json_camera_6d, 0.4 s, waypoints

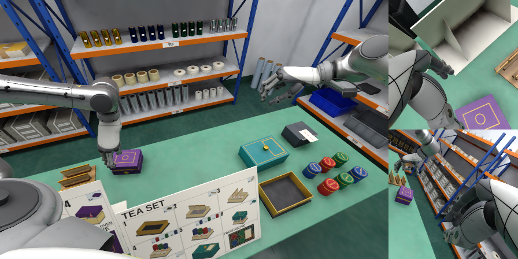R 253 -103 552, -40 53 75, -86 -51 -10, 13, tips 16 36 134, 26 65 135, 7 65 136, -11 44 71. L -309 73 614, -19 42 89, -9 -91 41, 104, tips 9 10 133, 25 -113 135, 7 -113 135, -11 -43 71. Base. Head 19 46. Camera 709, 0 -69 -72
{"right": {"position": [0.253, -0.103, 0.552], "rotation": [-0.329, 0.677, -0.659, -0.855, -0.509, -0.096], "gripper": 0.013, "thumb": [0.016, 0.036, 0.134], "index": [0.026, 0.065, 0.135], "middle": [0.007, 0.065, 0.136], "ring": [-0.011, 0.044, 0.071]}, "left": {"position": [-0.309, 0.073, 0.614], "rotation": [-0.977, 0.003, -0.213, -0.091, -0.909, 0.407], "gripper": 0.104, "thumb": [0.009, 0.010, 0.133], "index": [0.025, -0.113, 0.135], "middle": [0.007, -0.113, 0.135], "ring": [-0.011, -0.043, 0.071]}, "base": [0.000, 0.000, 0.000], "head": [0.331, 0.799]}

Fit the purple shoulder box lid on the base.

{"done": true}
